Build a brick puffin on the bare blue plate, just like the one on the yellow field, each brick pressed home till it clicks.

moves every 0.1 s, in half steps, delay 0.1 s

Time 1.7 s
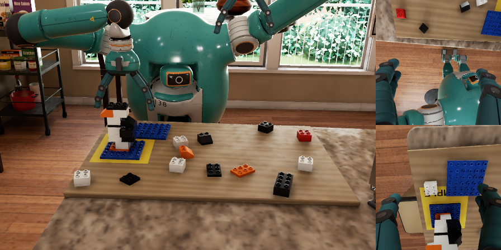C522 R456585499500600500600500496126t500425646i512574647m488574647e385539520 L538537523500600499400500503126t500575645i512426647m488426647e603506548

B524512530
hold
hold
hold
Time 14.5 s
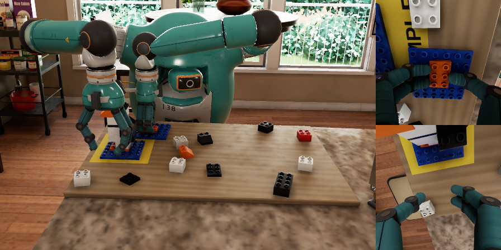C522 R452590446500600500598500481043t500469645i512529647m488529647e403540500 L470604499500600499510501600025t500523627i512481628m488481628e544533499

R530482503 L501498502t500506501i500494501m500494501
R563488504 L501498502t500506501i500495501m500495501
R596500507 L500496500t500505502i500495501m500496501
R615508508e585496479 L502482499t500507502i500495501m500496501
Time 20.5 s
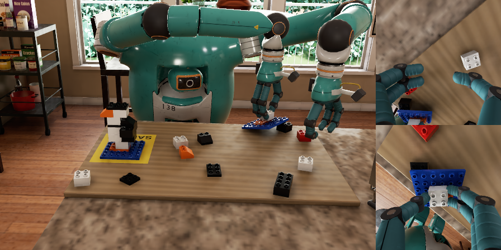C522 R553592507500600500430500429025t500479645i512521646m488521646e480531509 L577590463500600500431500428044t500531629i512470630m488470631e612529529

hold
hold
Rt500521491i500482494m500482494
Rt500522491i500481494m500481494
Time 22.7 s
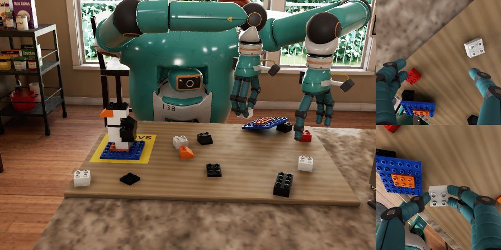C522 R533585491500600500442500418025t500479644i512522646m488522646e462528501 L572587470503600498430500429110t500564646i512437647m488437647e614527533

R404494423501470502500 L465502559495502491500e505484520
R404492423500470500500 L464502560495502491500
R401494422500470500500 L465504561497502490500
R402490424500470500500 L464500560494502490500
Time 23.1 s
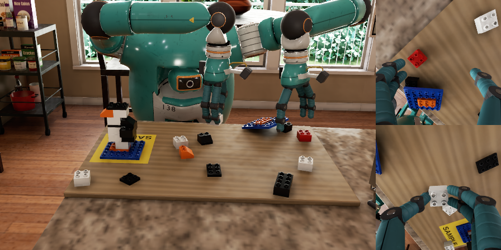C522 R512583475500600501462501407025t500479644i512522646m488522646e443529496 L565587483509599493429502430112t500565646i512436647m488436647e615525537

R405492424499472503500 L465502559494502490500
R405494424499474503500e446504500 L464502557495502491500
R415498433500478500500e452504501 L466504556496502493500
R428502443500482500500e462506502 L469504549496500493500
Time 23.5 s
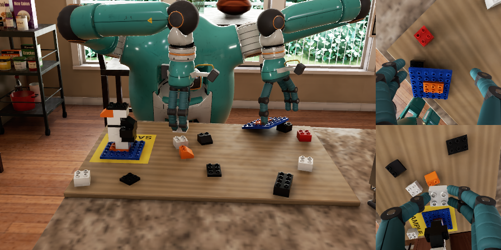C522 R491582459500600500481500402025t500479644i512522646m488522646e429531495 L558587496516598488428503430112t500565646i512436647m488436647e615523537

R448510457500488500500 L475506543499500494500
R469510472498494501500 L478506537500502496500
R484514486 L482510532498502497500
R495508496 L485510525
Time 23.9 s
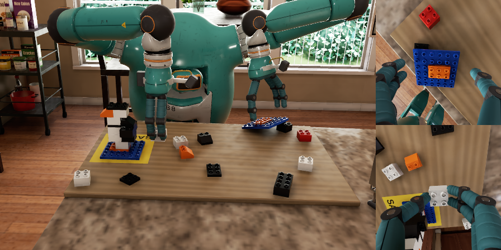C522 R481584451500600500489500401025t500479644i512522646m488522646e423533496 L552589505520597485428505431112t500565646i512436647m488436647e612520535

L489510516
L495510508
L499510503
R500500500500498500500 L500506500
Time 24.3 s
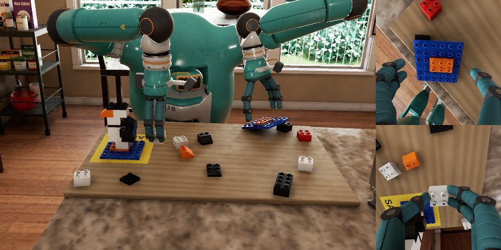C522 R481584451500600500489500401025t500479644i512522646m488522646e422533495 L550591508520597485428504431112t500565646i512436647m488436647e611520533

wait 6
L498500501
hold
hold
hold
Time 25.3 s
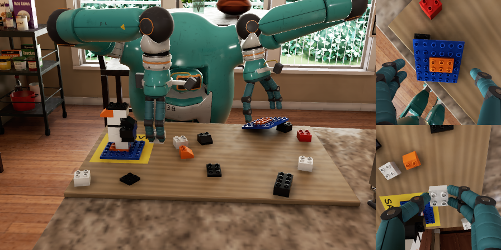C522 R481584451500600500490500401025t500479644i512522646m488522646e422533495 L550591508520597485428504431112t500565646i512436647m488436647e610520533

L500506500496500500500e485460514
L502508499495500499500e484446519
Le488468512
hold
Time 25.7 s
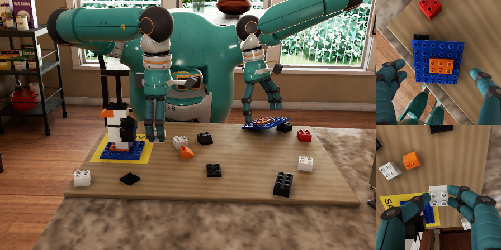C522 R481584451500600500490500401025t500479644i512522646m488522646e422533496 L550592508521596482428503431112t500565646i512436647m488436647e608514535

hold
hold
L501500502
L504502500499500503500
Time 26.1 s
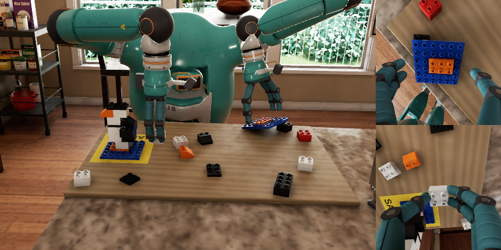C522 R481584451500600500490500401025t500479644i512522646m488522646e422533495 L551592508521596482428503431112t500565646i512436647m488436647e608513535

L512504493501500509500
L519508489501500513500t500499500i500501500m500501500
L515516491
L507522496500500504500i500501500m500500499
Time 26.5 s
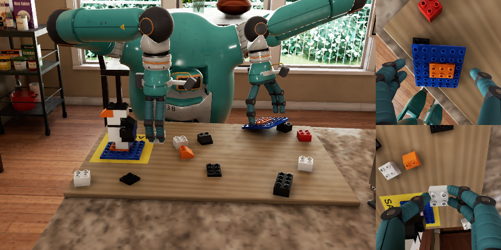C522 R481584451500600500490500401025t500479644i512522646m488522646e422533495 L553594506515597483428499431111t500565646i512437647m488437647e613516539

L502520496t500495501i500503501m500503501
L501514497t500496500i500504500m500504500
L502508499t500490499i500511500m500511500
Li500506500m500505500
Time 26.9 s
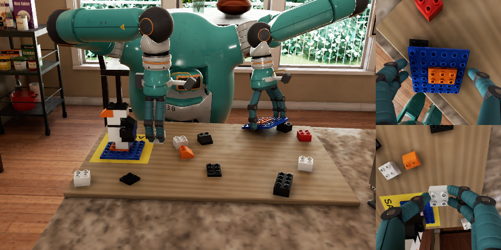C522 R481584451500600500490500401025t500479644i512522646m488522646e422533495 L554597505514598483428498431103t500560646i512440647m488440647e614519539

L500502500t500497500i500502500m500503500
Lt500492501i500506501m500507501
Lt500487501i500511501m500512501
hold
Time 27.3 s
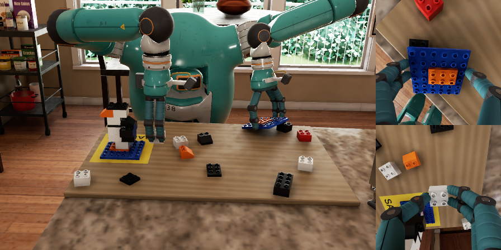C522 R481584451500600500490500401025t500479644i512522646m488522646e422533495 L554598505514598483428498431091t500554646i512446647m488446647e614519539

Lt500485500i500513500m500513500
Lm500513500
L499498498t500484500i500513500m500513500
L499492498i500512500
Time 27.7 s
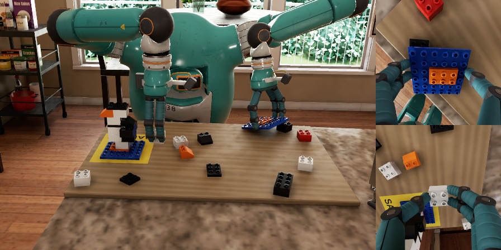C522 R481584451500600500490500401025t500479644i512522646m488522646e422533495 L554598505514598483428498431090t500554646i512447647m488447647e614519539

L499484494
L497478490t500506499i500497499m500497500
L489472490t500513499i500492499
L482476494500502500500t500510499i500493499
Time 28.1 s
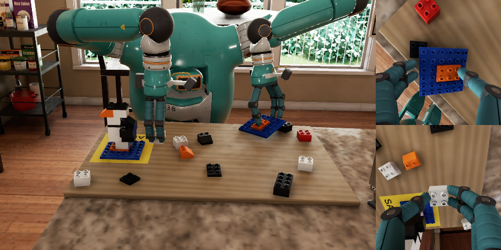C522 R481585451500600500490500401025t500479644i512522646m488522646e422533495 L553594504514598483428498431075t500546646i512454647m488454647e614518539

L486488497i500497500
hold
L500500500m500499500
L500500500t500502500i500498500m500497500
L497502499509498506500t500510500i500490500m500489500
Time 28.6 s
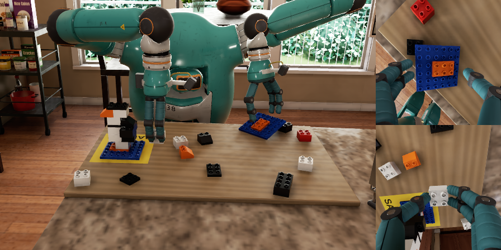C522 R481584451500600500490500401025t500479644i512522646m488522646e422533495 L551591503514598483427498432086t500552645i512449647m488450647e612516538

L497504499517496516500t500511500i500489500m500489500
L498510497521496520500i500492500
L498514497521496520500
L496516498514498512500
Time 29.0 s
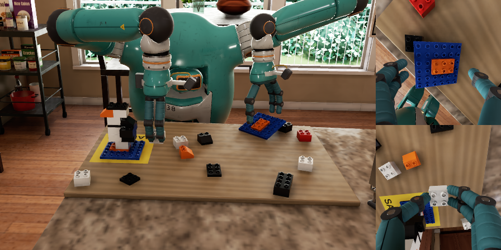C522 R481584451500600500490500401025t500479644i512522646m488522646e422533495 L550593503503600496429499430107t500562645i512438647m488439647e614519539

L495516499
L490512495
L489508490
L487506487
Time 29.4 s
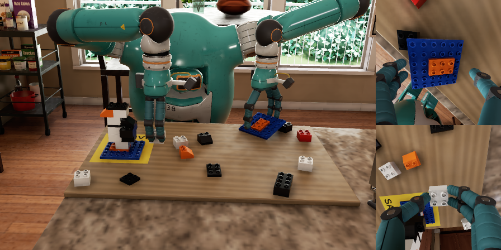C522 R481584451500600500490500401025t500479644i512522646m488522646e422533495 L549596503500600500429500429108t500563645i512438647m488438647e614520537

L486506485
L486506485
L487508487
L491508489
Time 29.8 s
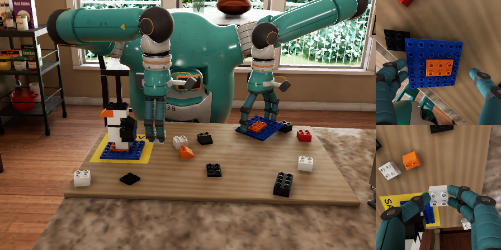C522 R481584451500600500490500401025t500479644i512522646m488522646e422533495 L546597500500600500429500429108t500563645i512438647m488438647e611520534

L496510493
L500508500
L503504505
Rt500524489i500481494m500482494 L503500505
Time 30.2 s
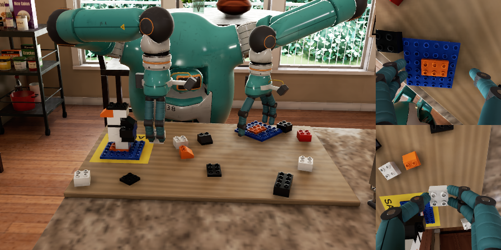C522 R481584451500600500490500401025t500479644i512522646m488522646e422533495 L545599498500600500429500429108t500563645i512438647m488438647e610520531

hold
hold
L509500504500502500500t500499500i500501500m500501500
L517502508500506500500
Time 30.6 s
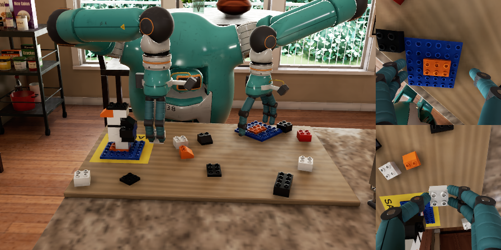C522 R481584451500600500490500401025t500479644i512522646m488522646e422533495 L545599499500600500429500429108t500563645i512438647m488438647e611521533

L514506508
L506510506t500495500i500504500m500503500
Rt500523490 L501510502i500505500m500504500
L500506500m500504500
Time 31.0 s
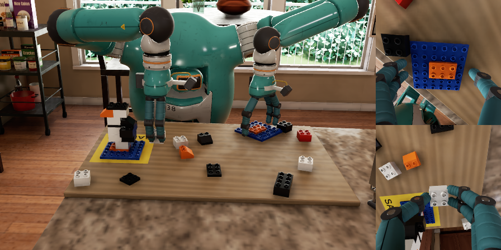C522 R481584451500600500490500401025t500479644i512522646m488522646e422533495 L548600501500600500428500431102t500560645i512441647m488440647e612522534

L499504498t500499501i500501500m500501500
L495502496t500494502i500505501m500505501
L488500491500504500500t500501500i500501500m500501500e486490488
L479500489500510500500t500495500i500506500m500505500
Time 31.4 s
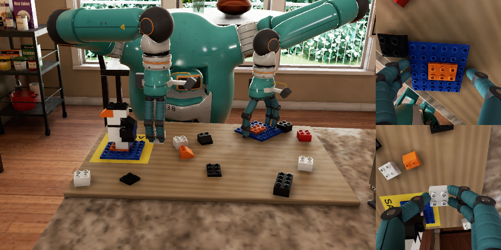C522 R481584451500600500490500401025t500479644i512522646m488522646e422533495 L547601500500600500428500431096t500557646i512444647m488443647e612522533

L473500491500524500500t500494500i500507500m500506500
L468500494500536500500
Rt500522490 L465500500500548500500t500496500
L462500507500558500500t500497500i500504500m500503500
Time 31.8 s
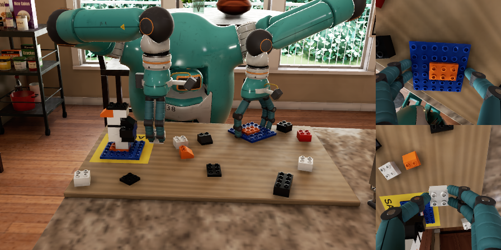C522 R481584451500600500490500401025t500479644i512522646m488522646e422533495 L541601498500600500415500448090t500554646i512447647m488447647e606520527

L461500509501562502500t500498500i500503500m500502500
L461502509501562502500t500499500i500501500m500501500e473498474
L464502510500556500500t500499500m500500499e472492477
L468500510500546500500t500499500
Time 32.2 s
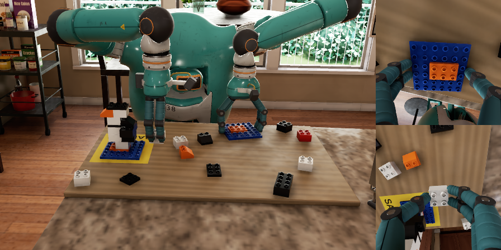C522 R481584451500600500490500401026t500479644i512522646m488522646e422533495 L533601500500600500401500485091t500555646i512447647m488447647e602520523

L475500508501532502500t500500499i500501500
L481502507501520502500m500500501
hold
L497500502i500501500
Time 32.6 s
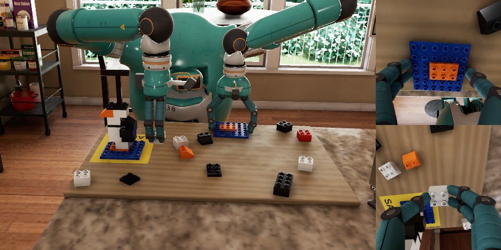C522 R481585451500600500490500401026t500479644i512522646m488522646e422533495 L528601502500600501401500511092t500555645i512447646m488447646e597520519

Lt500500501
hold
L497500499
L488500500
L477502500500498500500
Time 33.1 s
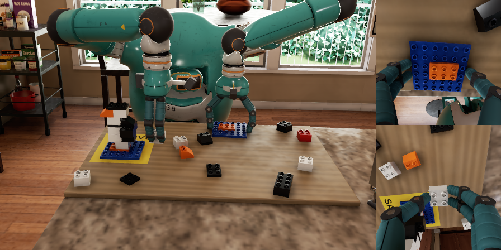C522 R481584451500600500490500401026t500479644i512522646m488522646e422533495 L527601502500600501401500512092t500556646i512447646m488446647e596520519

L462502502
L450500502500498500500
L440500501
L432502504e436490468
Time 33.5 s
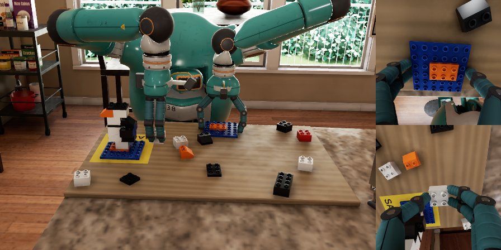C522 R481584451500600500490500401026t500479644i512522646m488522646e422533495 L520601503500600501401500511092t500556646i512447646m488446647e590519515

L427502502e426488470
L424500502
L423500500498498501500
L426500498498496501500
